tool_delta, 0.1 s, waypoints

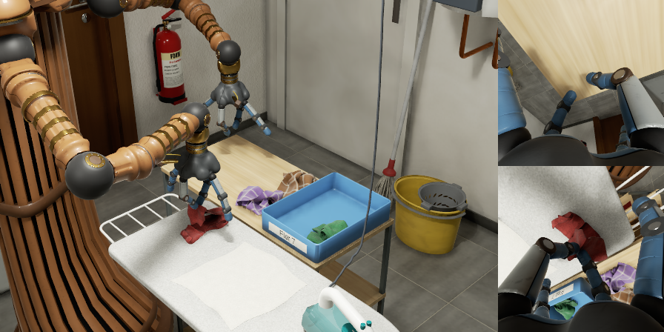R -172 1143 1697, -3 100 2, 63 0 78, 0, tips 0 -17 177, 115 0 177, 0 2 177, -115 0 177. L -86 1145 2160, 0 100 0, -50 0 -87, 34, tips 0 27 179, 146 0 157, 0 -27 179, -146 0 158. Base. Camera 2124, -1 52 86, 100 2 0

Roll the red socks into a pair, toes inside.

R500499500500500499500t500520488i501500500m500470475r500500500 L500500500501500499501i500500500m500500500r500500500 B500500500
